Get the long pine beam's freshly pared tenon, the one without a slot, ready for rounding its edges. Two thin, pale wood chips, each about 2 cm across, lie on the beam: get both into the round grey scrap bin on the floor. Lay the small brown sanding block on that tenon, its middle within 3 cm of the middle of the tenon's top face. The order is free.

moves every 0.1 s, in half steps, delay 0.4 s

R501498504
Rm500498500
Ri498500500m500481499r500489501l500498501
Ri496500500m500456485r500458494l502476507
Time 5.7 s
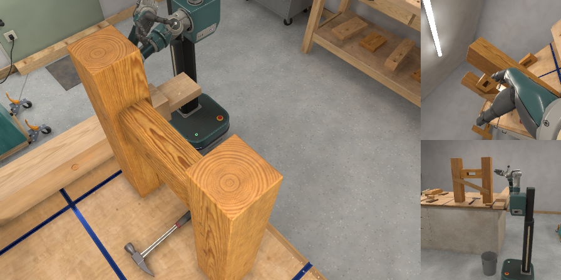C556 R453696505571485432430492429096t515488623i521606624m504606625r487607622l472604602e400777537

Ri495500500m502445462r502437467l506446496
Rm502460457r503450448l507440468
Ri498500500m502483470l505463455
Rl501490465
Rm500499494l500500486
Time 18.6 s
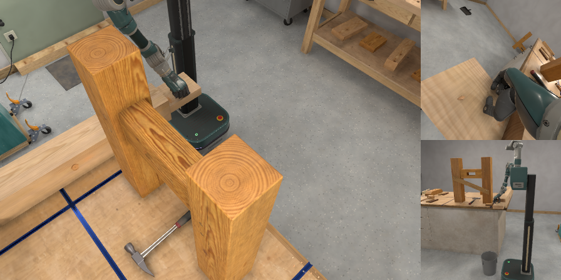C556 R464805524497600502587503450009t518530606i518563607m506544574r490540566l478539560e410682532

hold
hold
hold
Ri499500500
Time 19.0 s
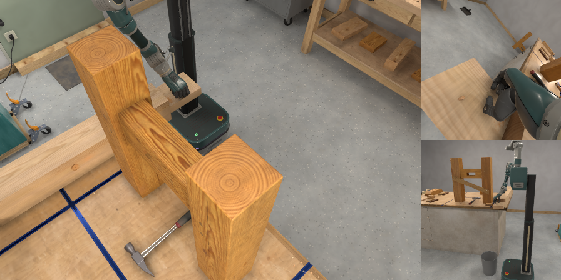C556 R463805524497600502587503450010t518530606i518564608m506544574r490540566l478539560e410681532

hold
Rt500504500i500496500
Rt500505500i501495500
R501500504i501495500
Ri501495500
Rt500501500i500495500
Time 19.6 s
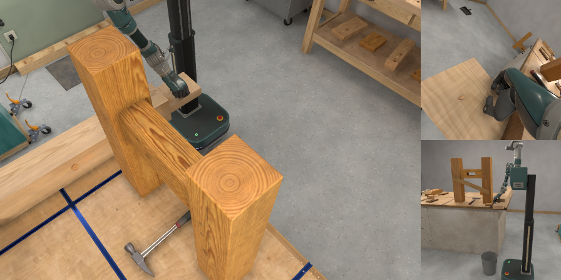C556 R463805524497600502587503450010t518530606i518564608m506544574r490540566l478539560e410681532

Rt500501500i500495500
Rt500502500i500495500
Rt500503500i501495500
Rt500503500
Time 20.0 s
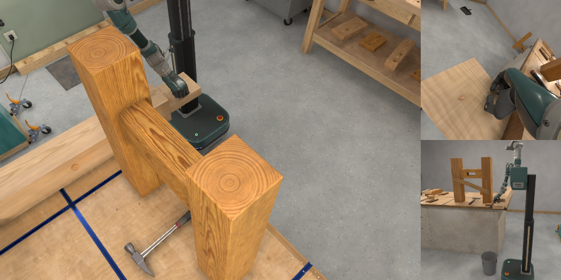C556 R463805524497600502587503450001t518535606i519558608m506543574r490540566l478539560e410681532

Rt500500499i500499499m500500499r500500499l500500499
Rm500500498r500500498
R501500504l501500498
R501500504m500500498
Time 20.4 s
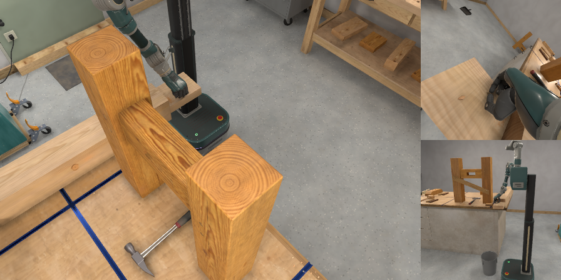C556 R463805524497600502587503450000t518536607i519554608m506543574r490540566l478539560e410681532

Rt500501500r500501499
Ri500499500
hold
R501502504
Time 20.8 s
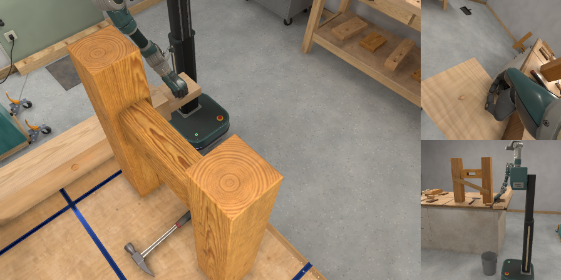C556 R463805524497600502587504450000t517535606i519553607m506544572r490540564l479539558e410681532

hold
R501500504
hold
R499500506
R496500508500504500500
R488500514500508500500
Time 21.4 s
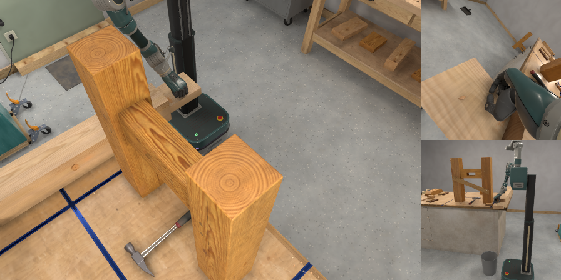C556 R463805524497600502587503450000t517535606i519553607m506544571r490541564l479539558e410681532

R480502523500512500500
R473500528500516500500
R470500530500518500500
R469500531498518501500
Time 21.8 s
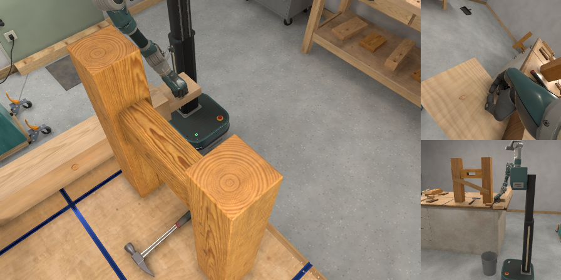C556 R463805525497600502586504449000t517535606i519553608m506544571r490541564l479539558e409681533

R471500532498518501500t501502499
R471502532500518500500
R471502532500518500500
R470500530500518500500
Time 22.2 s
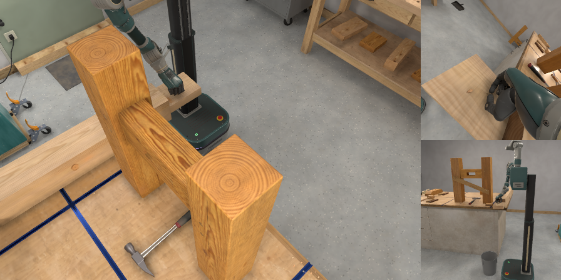C556 R457805530498600502580503440000t517535606i519553608m506544571r490541564l479539558e407681534

R472500529500516500500
R475502524500514500500
R483502521498510501500
R488500514498508501500
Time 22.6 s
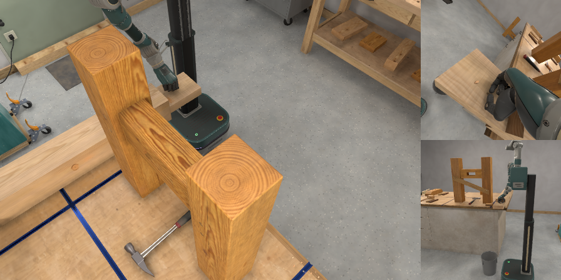C556 R451805535498600502572503430000t518535606i519553607m506544571r490541564l479539558e404681536

hold
hold
hold
R501502504
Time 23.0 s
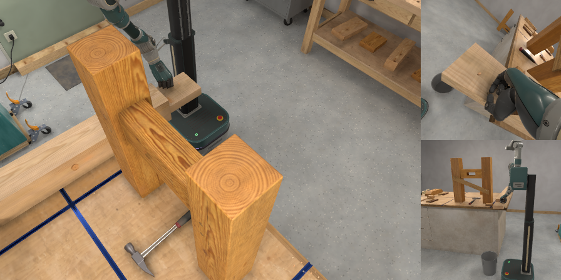C556 R447805539498600502565503424000t518536606i519553608m506544571r490541564l479539558e403682537

R496502508
R492500513
R492500513
R494502512
hold
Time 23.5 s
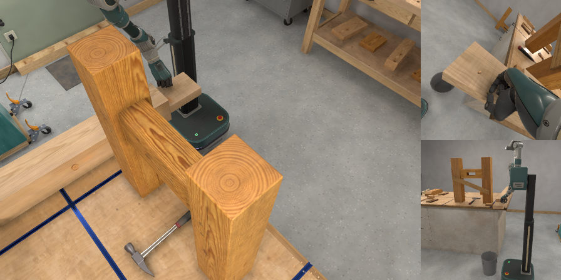C556 R446805540498600502564503423000t518536606i519553607m506544571r490541564l479539558e403682537

R498500507
hold
hold
hold
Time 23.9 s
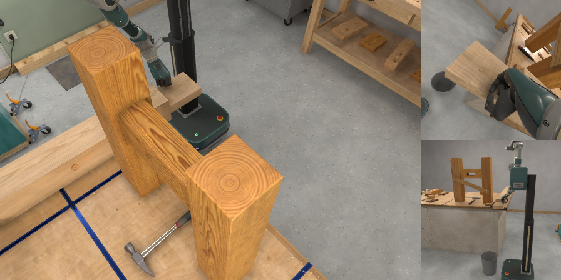C556 R445805542498600502564503423000t518536606i519553607m506544571r490541564l479539558e403682537

hold
R503500500
R504502499
hold
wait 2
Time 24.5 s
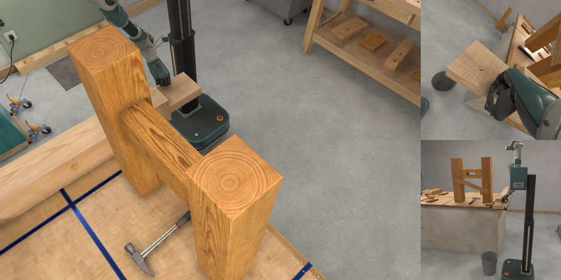C556 R444805542498600502564503423000t518536606i519553608m506544571r490541564l479539558e403682537

R503500500
R506500498
hold
hold
hold
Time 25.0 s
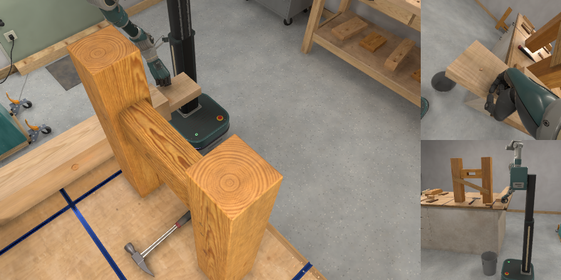C556 R444805542498600502564503423000t518535606i519553607m506543571r490541564l479539558e403682537

hold
R503502500
R504502499
hold
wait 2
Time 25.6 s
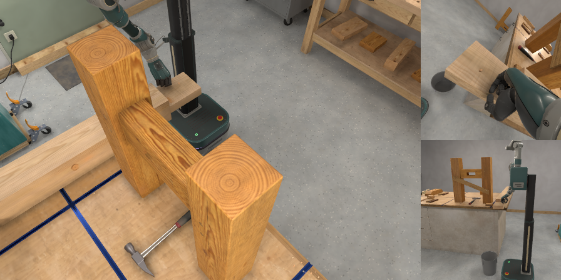C556 R445805541498600502564503423000t518535606i519553607m506543571r490541564l479539558e403682537

R500500503
R498500504
R498502507
hold
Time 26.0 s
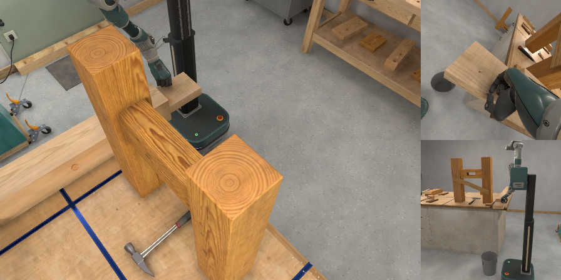C556 R446805541498600502564503423000t518535606i519553607m506543571r490541564l479539558e403682537

R499500506
Rt499501500
hold
hold
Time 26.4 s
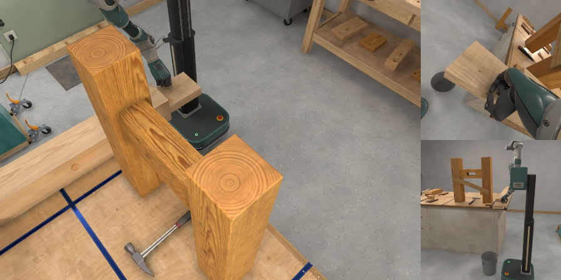C556 R445805541498600502564503423000t518535606i519553607m506543571r490541564l479539558e402682537

hold
R501502504
hold
R499500506
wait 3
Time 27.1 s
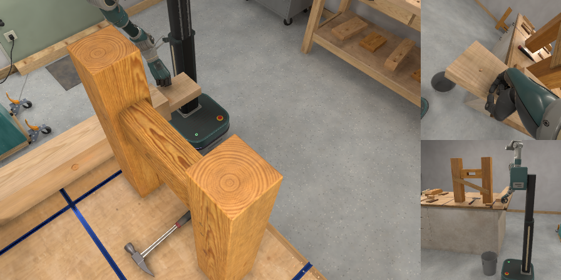C556 R445805541498600502564503423000t517535606i519553607m506543571r490541564l479539558e402682537

R501498502
R501496502t500501500
R501494502t500499500i500501500
R502494503t500495500i499507500m500500501r500500501l500500501
R502494503t500492500i498511500m500500502
R500496503499500498500t501495500i499509500m500500502r500500502l500500501
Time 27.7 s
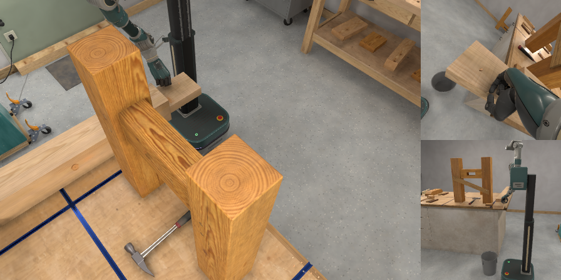C556 R445805542498600502564503423000t517536606i519553607m506543571r490541564l479539558e403682537

R498498504487500490500l500500501
R498504504475500481500m500500501
R498506507468500474500
R496506508467500473500
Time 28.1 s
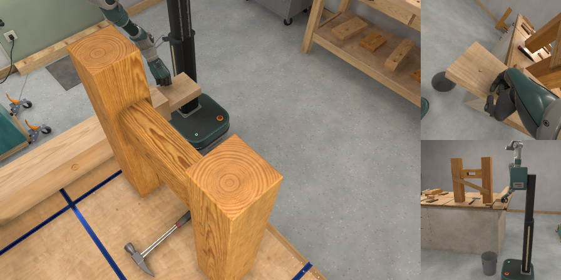C556 R445804542498600502564503423007t517530606i518561607m506543573r490541565l479539559e403681537

R499506508467500473500
R500506507468498474500
R499506506469500473500
R499506506469500473500
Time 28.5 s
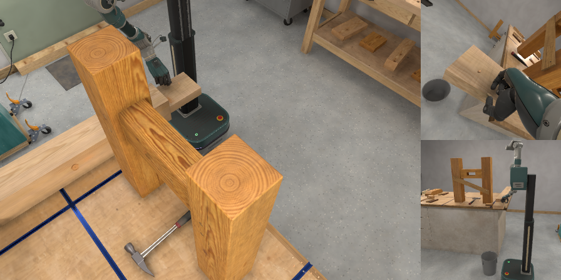C556 R445804541511598486563482424009t518529606i518564607m506543574r490541566l479539559e396691541

R501506504467500473500
R501504504468500474500
R501504504479500483500
hold
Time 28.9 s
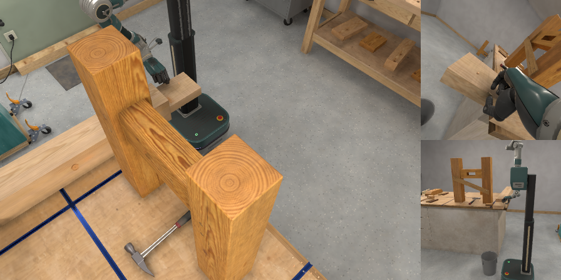C556 R445805541529589465557455431009t518529606i518564607m506543574r490541566l479539559e389704547

hold
hold
hold
hold
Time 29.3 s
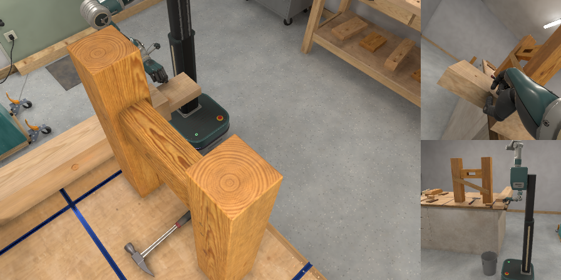C556 R445805541542577451549436441009t518529606i518564607m506543574r490541566l479539559e385713552

R500500497
hold
hold
hold
hold
